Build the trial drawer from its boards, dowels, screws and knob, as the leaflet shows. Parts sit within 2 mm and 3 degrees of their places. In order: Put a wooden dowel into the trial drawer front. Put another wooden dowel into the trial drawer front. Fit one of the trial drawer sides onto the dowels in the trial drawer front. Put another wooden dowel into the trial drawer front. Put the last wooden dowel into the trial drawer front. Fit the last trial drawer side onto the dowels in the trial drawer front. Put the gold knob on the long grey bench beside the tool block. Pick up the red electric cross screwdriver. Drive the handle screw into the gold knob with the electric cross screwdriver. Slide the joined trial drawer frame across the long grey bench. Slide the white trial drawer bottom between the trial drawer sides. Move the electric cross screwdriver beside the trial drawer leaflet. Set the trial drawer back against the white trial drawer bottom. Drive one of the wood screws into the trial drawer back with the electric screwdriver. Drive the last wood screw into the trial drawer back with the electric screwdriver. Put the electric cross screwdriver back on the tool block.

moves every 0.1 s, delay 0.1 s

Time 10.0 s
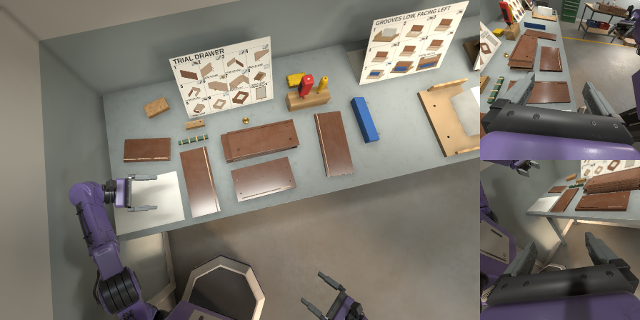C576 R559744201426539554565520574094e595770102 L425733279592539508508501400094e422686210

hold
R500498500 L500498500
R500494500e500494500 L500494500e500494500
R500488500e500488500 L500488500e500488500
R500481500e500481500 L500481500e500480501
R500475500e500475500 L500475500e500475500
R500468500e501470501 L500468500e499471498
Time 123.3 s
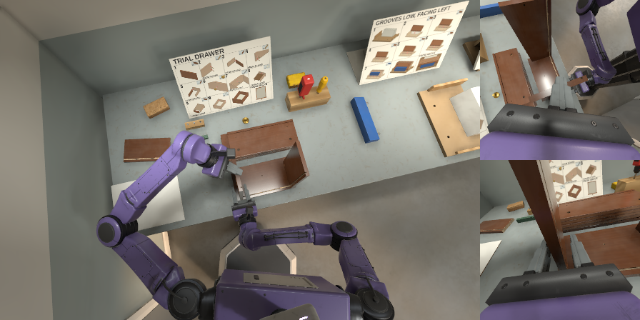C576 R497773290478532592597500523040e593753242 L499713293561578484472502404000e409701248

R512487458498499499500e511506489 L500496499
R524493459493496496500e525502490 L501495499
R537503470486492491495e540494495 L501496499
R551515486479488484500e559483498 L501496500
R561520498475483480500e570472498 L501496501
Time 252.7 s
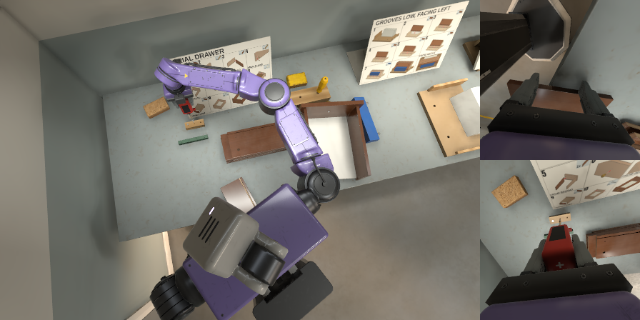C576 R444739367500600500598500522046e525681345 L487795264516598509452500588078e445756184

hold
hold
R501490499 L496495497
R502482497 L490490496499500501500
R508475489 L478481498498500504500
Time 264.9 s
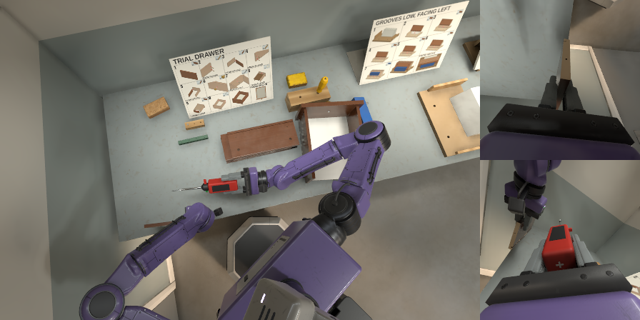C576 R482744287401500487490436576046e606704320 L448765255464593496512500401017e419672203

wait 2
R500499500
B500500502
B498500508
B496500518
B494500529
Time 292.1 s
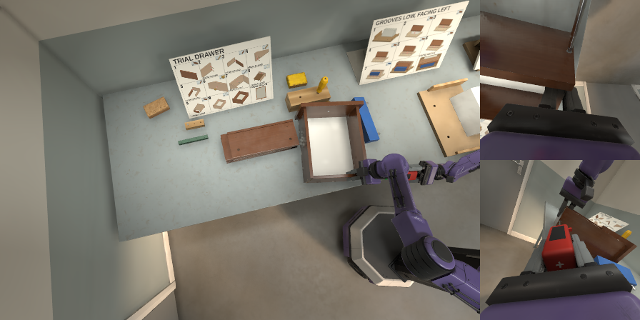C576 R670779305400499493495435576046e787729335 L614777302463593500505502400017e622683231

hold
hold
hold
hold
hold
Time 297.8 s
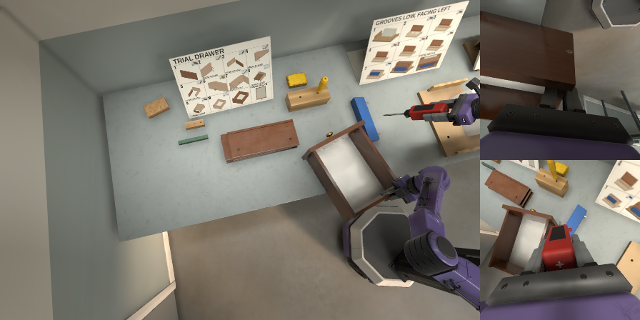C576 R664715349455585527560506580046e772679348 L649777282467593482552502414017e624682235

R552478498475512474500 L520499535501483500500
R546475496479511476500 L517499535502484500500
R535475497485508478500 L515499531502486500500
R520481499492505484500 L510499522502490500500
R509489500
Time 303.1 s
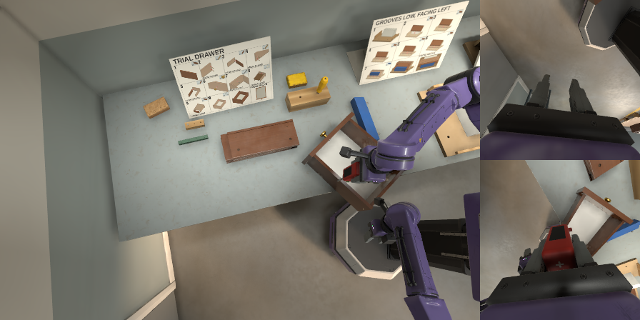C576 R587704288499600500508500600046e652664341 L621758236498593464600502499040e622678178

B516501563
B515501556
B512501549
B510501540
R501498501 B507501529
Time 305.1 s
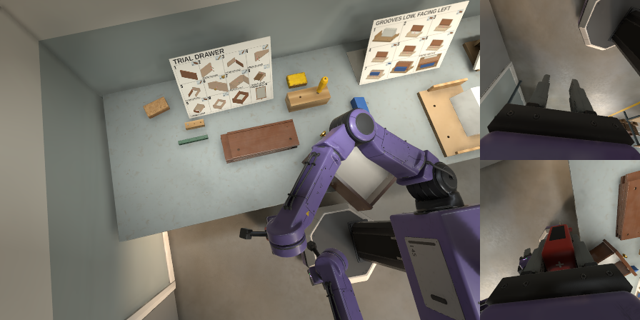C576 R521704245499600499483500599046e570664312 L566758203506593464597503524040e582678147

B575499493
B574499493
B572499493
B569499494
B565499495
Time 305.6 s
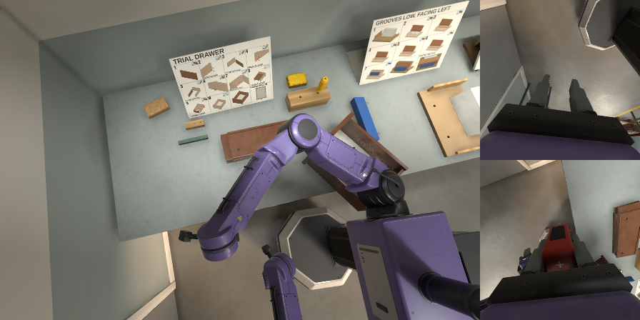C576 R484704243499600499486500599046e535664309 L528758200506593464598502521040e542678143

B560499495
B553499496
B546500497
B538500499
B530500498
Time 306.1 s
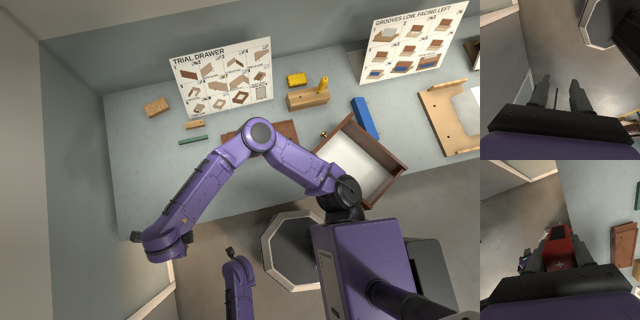C576 R455705242499600499488500599046e508664307 L499758198505593464598502519040e512678140

B521500498
B512500499
B506500498
B506500490
B512499479
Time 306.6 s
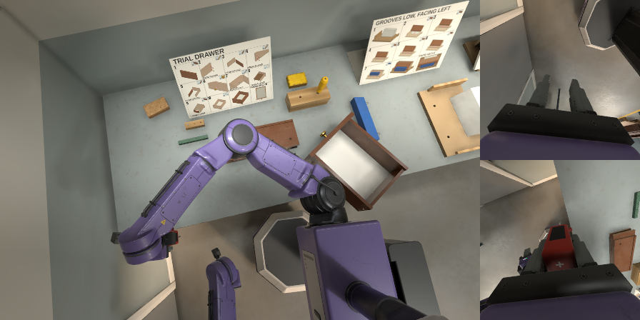C576 R446704241499600499488500599046e499664306 L489758197505593464598502519040e502678140

B519499466
R496501502 B527499455
L497501502 B533498445
R498500502 B538497435
R501499502 L500500502 B542497428
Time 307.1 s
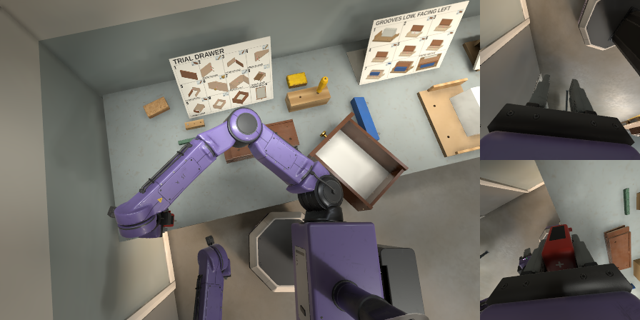C576 R440704258499600500501500600046e501664315 L477758208500593464600502506040e483678150

B546497424
B548496420
B549496416
L500500501 B549496417
B547496421
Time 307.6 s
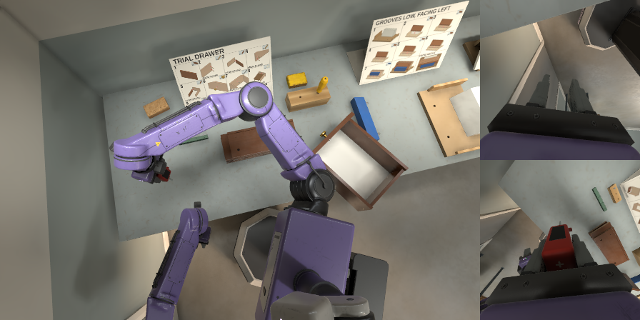C576 R435704296499600500528500596046e509664334 L457758238490593465598502479040e447678181

B545496425
B541497431
B537497440
B531498449
B525498459
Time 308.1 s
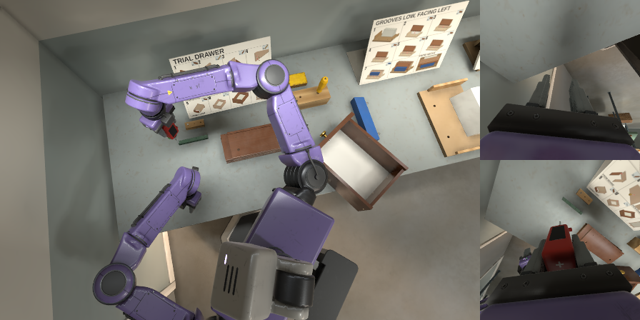C576 R440704332499600500552501585046e521664350 L446758270481593468589502454040e421678217

L501499498 B517499471
R501497497 L501499497 B510499482
hold
R500497496 L500499496
hold
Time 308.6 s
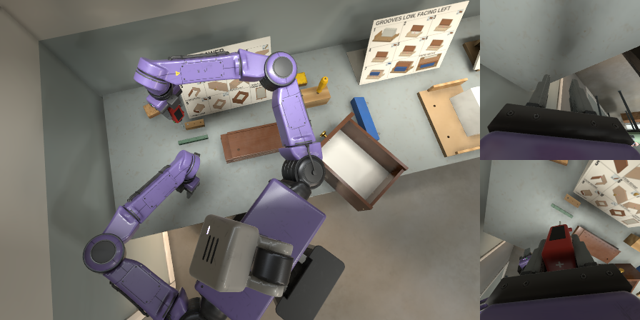C576 R443704344499600500560501580046e526664355 L444758282479593470584502446040e414678232

hold
hold
L500500501
hold
hold
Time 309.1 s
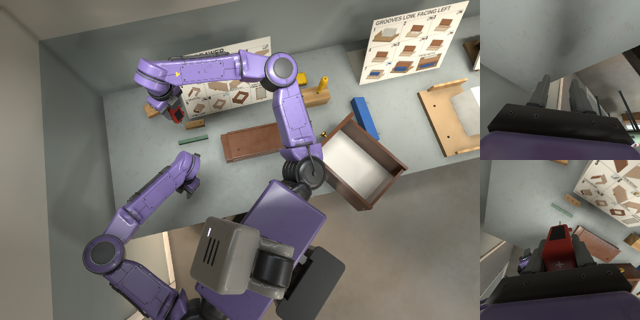C576 R443704344499600500560500580046e526664354 L444758282478593470584502446040e414677231

hold
hold
hold
R502513506500502500500
R502527513500504500500
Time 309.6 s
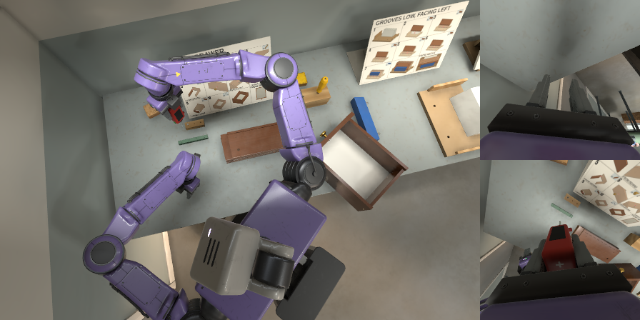C576 R443704344499600500560500580046e526664354 L444758282478593470584502446040e414677232

R498544524500507500500
R491553534500508500500
R486558541500509500500
R484560543500510500500
R485558540500509500500
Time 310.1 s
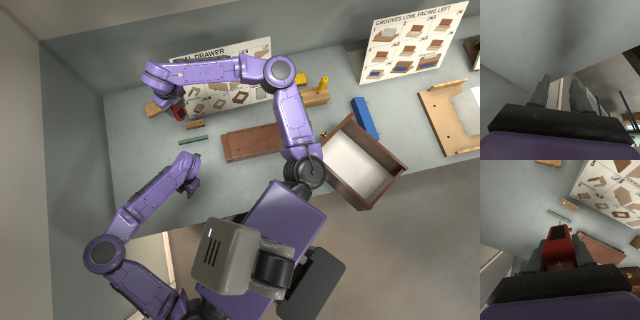C576 R441720353499600500566501575046e526672356 L444758282478593470584502446040e414677232

R487554534500508500500
R491546524
R495539513501503500500
R498525505
R500513501
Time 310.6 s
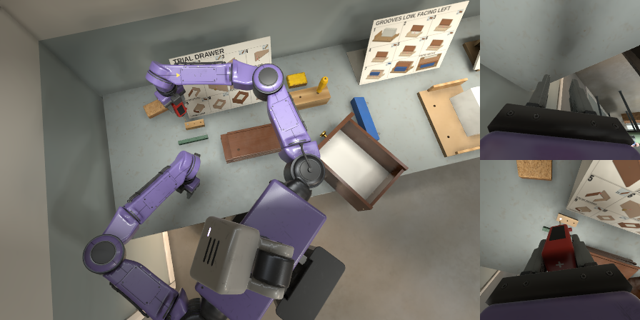C576 R436741365500600500573501568046e520681356 L444758282478593470584502446040e414677232

hold
hold
hold
R500499500
hold
hold
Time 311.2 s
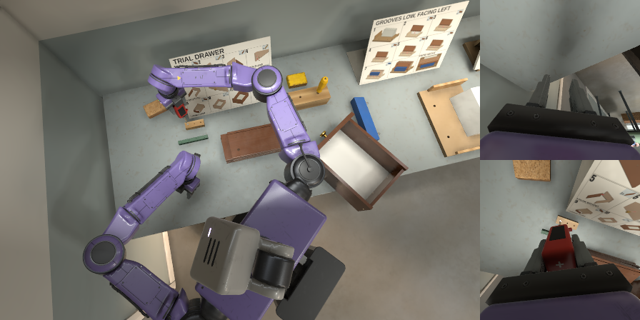C576 R436744366499600500573500568046e520683356 L444758282478593470584502446040e414677232

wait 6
R500500499
R500501498
R501503498
R501504497
R501505498
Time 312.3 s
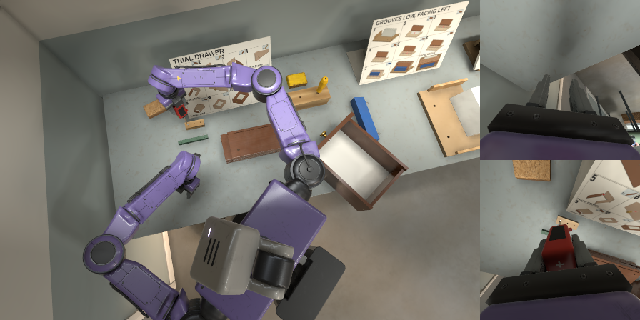C576 R436745365499600500573500568046e520683356 L444758282478593470584502446040e414677232

R501505499
R501505499
R501505500
R500505499
R500499500 B500500500
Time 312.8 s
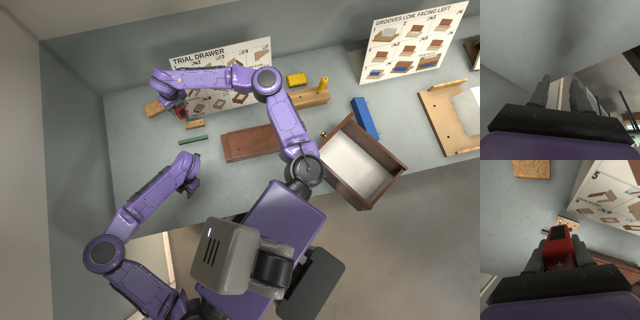C576 R436747365499600500573500568046e520684356 L444758282478593470584502446040e414677232

hold
hold
hold
hold
hold
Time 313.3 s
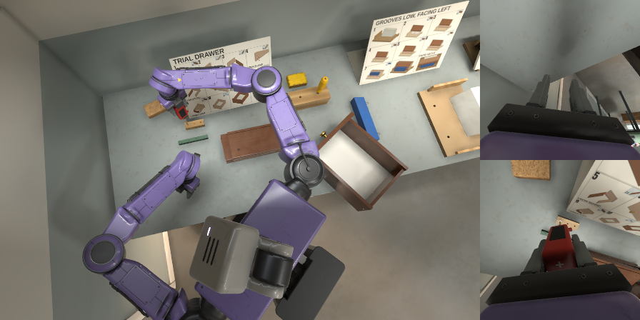C576 R436747365500600500573500568046e520684356 L444758282478593470584502446040e414678232

hold
R500500499
R500502500
R500505499
R500506499
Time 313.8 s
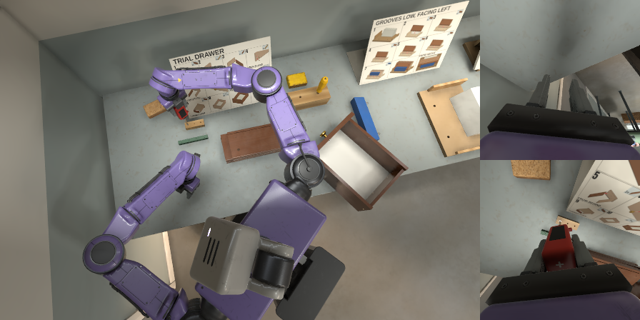C576 R436747365500600500573500568046e520684356 L444758282478593470584502446040e414677232

R501507499
hold
hold
R500506501
R500505501
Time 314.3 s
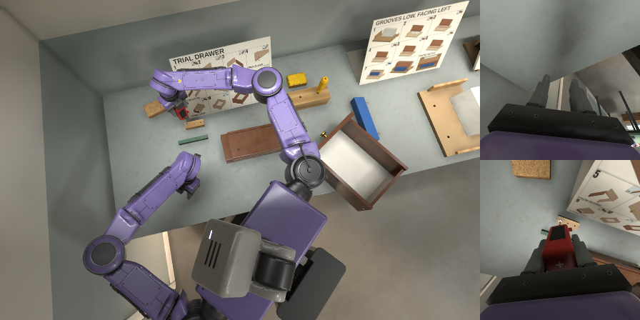C576 R437747365499600501573500568046e520685356 L444758282478593471584503446040e414677232

hold
hold
hold
R501495501
R500484501
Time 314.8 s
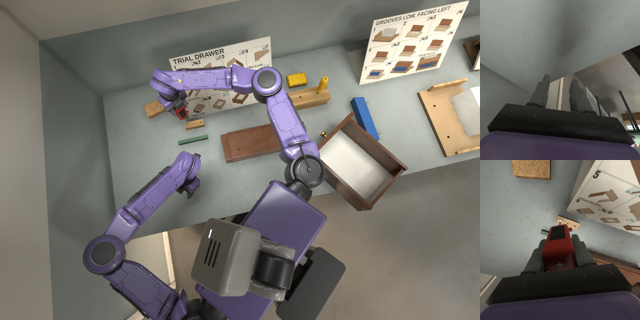C576 R436747365499600501573500568046e520685356 L444758282478593471584503446040e414678232

R500475501
R500469500
R501476498
hold
hold
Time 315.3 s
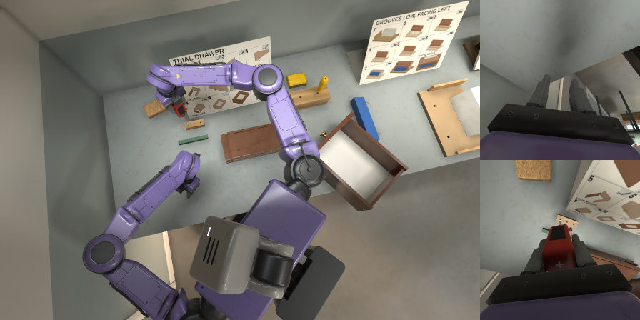C576 R436740365499600500573500568046e520681356 L444758282478593470584502446040e414677232

R500498501
hold
hold
hold
R497487493501499504500 L488497498500505500500
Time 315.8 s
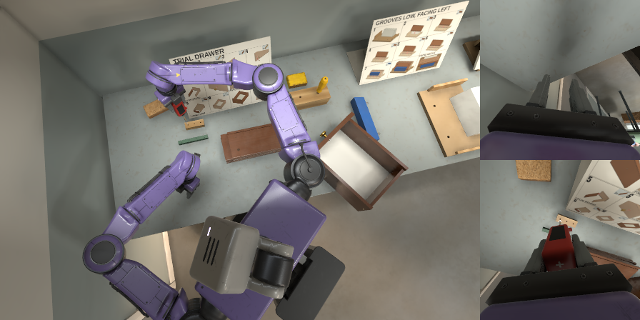C576 R437739365500600500573500568046e520680356 L444758282478593470584502446040e414677232

R494475485503497509500 L473495498500510499500
R487464471507493517500 L455491498501516499500
R482459457510490525500 L444489497501521499500
R478457447513488530500 L438487496501524499500
R476455443514487533500 L435486496500525500500
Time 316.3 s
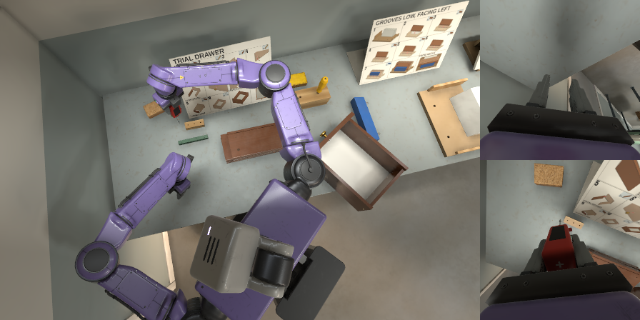C576 R433731359485599506569506572046e526678358 L433756282476593474576502435040e411674226

R476454442516487533500 L434486496500525500500
R476453442517488533500e511500502 L434486497499525501500
R477454443518489532500e504500501 L436487497499524501500
R478456445517489530500 L440488497499523502500
R482461452515491526500 L450489497499519502500
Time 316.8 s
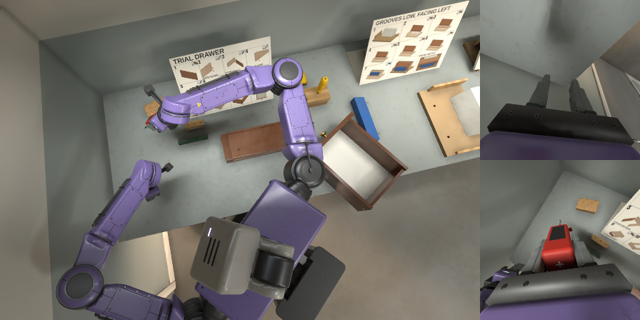C576 R424713337442579519551516585046e533678359 L408751280469593483550501413040e406668213

R486469461513493520500 L461491498499515502500
R492479475508496513500 L475494499
L487497500500505501500
L496499500
hold
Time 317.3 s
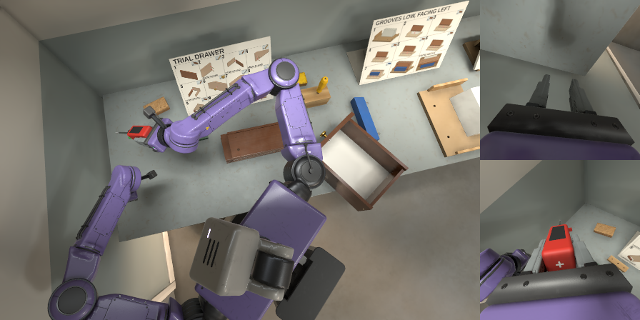C576 R419702322422558524539514591046e530677358 L393748279464593489532501405040e405666207

R501499500501500501500 L501500499500500500500
hold
hold
R500499500
B500500498
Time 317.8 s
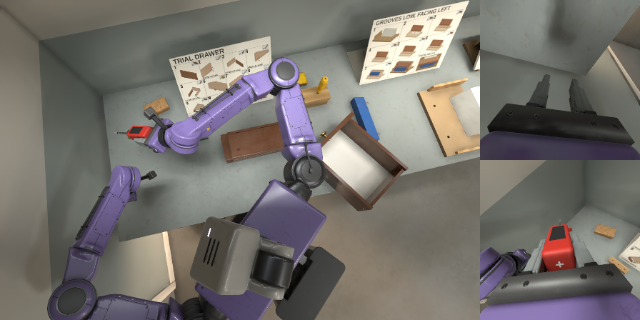C576 R419702322422557524538514591046e530677358 L392748279464593489531501405040e405666207

B500500490
B500500479
L501499501 B499500467
R503499501 B499500457
R503499501 L502499502 B499500447
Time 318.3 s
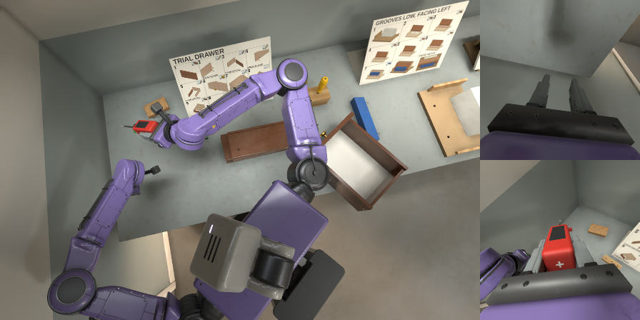C576 R425702328423557529544514589046e536677358 L396748287464593492525501403040e404666213

R503499501 B499500438
B498500431
B498500424
L501499500 B498500419
B498500416
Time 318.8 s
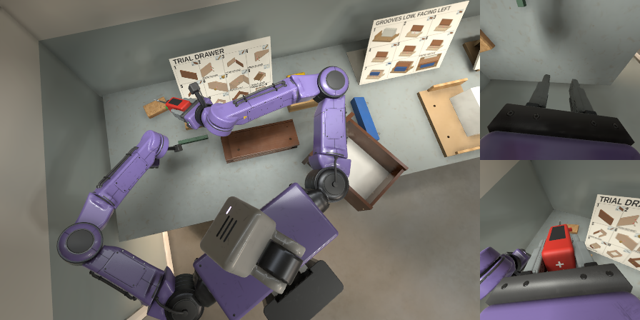C576 R452702348432557546564514576046e565677351 L414748315463593500502501400040e404666239

B498500415
R501498499 L501499500 B498500414
R501498499 B498500416
B498500419
B498500423
